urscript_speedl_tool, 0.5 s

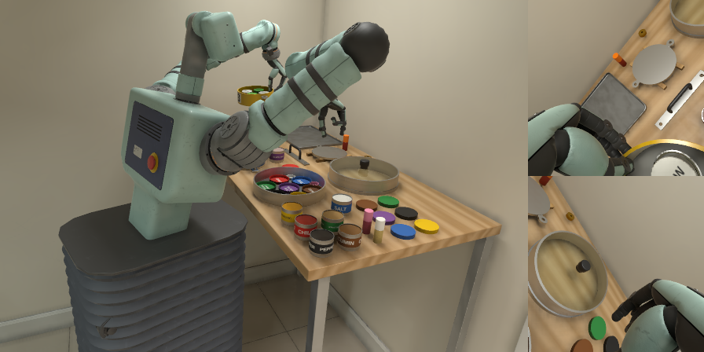R 202 308 1073, 8 98 -20, 92 0 39, 28, tips 12 11 105, 12 67 105, 6 36 62. L 38 271 1483, -36 93 -8, -86 -36 -37, 0, tips 13 -33 104, 20 -44 105, 6 -45 105. Base. Camera 503, 1 38 92, 100 -3 0

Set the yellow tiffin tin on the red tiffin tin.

speedl(in_tool([0.000, 0.000, 0.000, 0.00, 0.00, 0.00]), a=5) # right
rq_move(164) # right
set_thumb([0.000, 0.000, 0.000]) # right
set_index([0.000, 0.000, 0.000]) # right
set_middle([0.000, 0.000, 0.000]) # right
speedl(in_tool([0.154, 0.095, 0.020, 0.00, -0.01, 0.01]), a=5) # left
rq_move(255) # left
set_thumb([0.000, 0.000, 0.000]) # left
set_index([0.000, 0.000, 0.000]) # left
set_middle([0.000, 0.000, 0.000]) # left
set_base([0.000, 0.000, 0.000])
